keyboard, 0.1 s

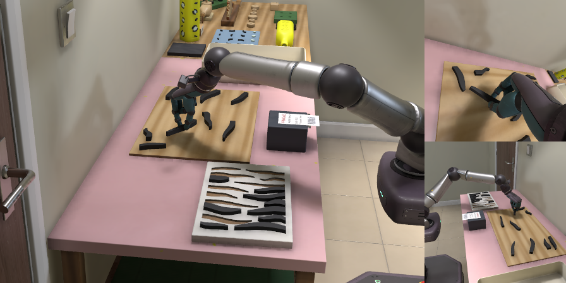R -67 716 1641, 0 100 0, -73 0 69, 2, tips 15 35 124, 17 58 126, 7 45 63, -10 43 56, -22 42 51. Base. Camera 774, 1 42 91, 100 -2 0

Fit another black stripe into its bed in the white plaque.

> d14 r2 s20 e4 x2
